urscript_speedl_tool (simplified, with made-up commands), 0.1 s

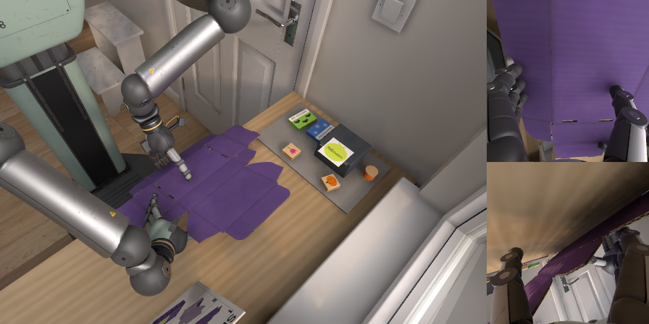R -135 778 349, 6 60 80, -91 -29 28, 126, tips 0 -76 145, 23 72 147, 0 74 147, -23 74 147. L -166 814 520, 32 90 -31, 64 -45 -63, 123, tips 0 71 145, 23 -70 147, 0 -70 147, -23 -70 147. Base. Camera 1608, 4 83 56, 100 -5 0

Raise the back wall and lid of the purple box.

right: speedl(in_tool([-0.049, 0.028, -0.037, 0.00, 0.00, 0.00]), a=5)
right: rq_move(0)
right: set_thumb([0.000, 0.000, 0.000])
right: set_index([0.000, 0.024, -0.014])
right: set_middle([0.000, 0.000, 0.000])
right: set_ring([0.000, 0.000, 0.000])
left: speedl(in_tool([0.001, 0.003, -0.008, 0.57, -0.03, 0.02]), a=5)
left: rq_move(4)
left: set_thumb([0.000, 0.000, 0.000])
left: set_index([0.000, 0.000, 0.000])
left: set_middle([0.000, 0.000, 0.000])
left: set_ring([0.000, 0.000, 0.000])
set_base([0.000, 0.000, 0.00])
